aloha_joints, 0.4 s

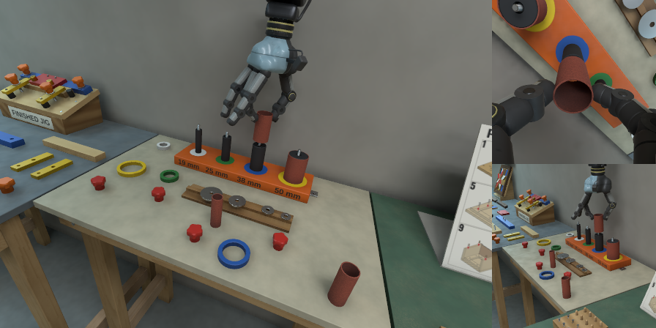R joints 55 42 33 92 -25 55 -136, 662 -383 193, -1 2 -100, -52 85 3, 36, tips 0 -31 175, 30 103 173, 0 27 177, -30 95 176. Torso joints 570. Camera 49 -370 384, 87 2 -49, 9 -99 12
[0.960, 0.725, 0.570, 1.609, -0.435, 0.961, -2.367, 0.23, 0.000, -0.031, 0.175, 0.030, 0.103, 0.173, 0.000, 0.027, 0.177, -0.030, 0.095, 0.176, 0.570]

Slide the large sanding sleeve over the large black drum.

[0.952, 0.746, 0.558, 1.620, -0.448, 0.930, -2.357, 0.14, 0.000, -0.019, 0.172, 0.030, 0.108, 0.170, 0.000, 0.008, 0.171, -0.030, 0.095, 0.176, 0.570]
